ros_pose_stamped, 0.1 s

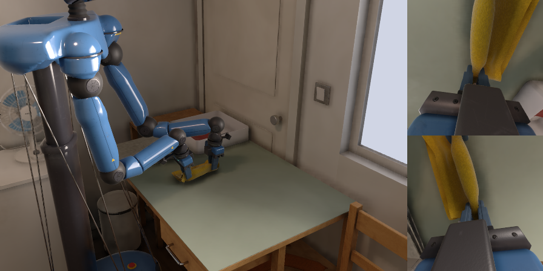R 397 83 49, 15 25 -96, 52 -84 -14, 17. L 518 166 44, -8 11 -99, -51 85 14, 14. Base. Camera 441 -1500 949, 2 91 -41, 100 -3 -2
right_pose: {position: {x: 0.3967, y: 0.0827, z: 0.0494}, orientation: {x: -0.955, y: -0.259, z: -0.105, w: 0.102}}
right_gripper: {position: 0.0167}
left_pose: {position: {x: 0.5183, y: 0.1663, z: 0.0445}, orientation: {x: 0.265, y: -0.962, z: -0.065, w: 0.021}}
left_gripper: {position: 0.0144}
base: {forward: 0.0000, left: 0.0000, turn_left: 0.000}

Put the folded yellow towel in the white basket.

right_pose: {position: {x: 0.3971, y: 0.0823, z: 0.0751}, orientation: {x: -0.949, y: -0.284, z: -0.111, w: 0.080}}
right_gripper: {position: 0.0086}
left_pose: {position: {x: 0.5182, y: 0.1667, z: 0.0702}, orientation: {x: 0.286, y: -0.957, z: -0.048, w: 0.016}}
left_gripper: {position: 0.0075}
base: {forward: 0.0000, left: -0.0001, turn_left: 0.000}
